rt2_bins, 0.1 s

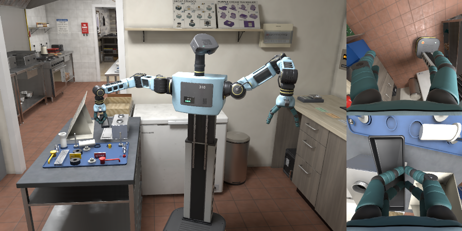R 89 -678 156, -9 -6 -99, 56 -83 0, 0, tips 19 -6 130, 19 6 131, -19 6 131, -19 -6 130. L 345 481 366, 0 0 -100, 0 -100 0, 112, tips 19 66 131, 19 -66 131, -19 -66 131, -19 66 131. Base. Camera 1745 357 820, -91 -28 -31, -29 96 1

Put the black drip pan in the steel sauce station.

0 126 126 127 128 127 128 255 128 128 128 128 128 128 128 128 128 128 128 128 125 126 130 128 127 128 0 128 128 128 128 128 128 128 128 128 128 128 128 121 123 130
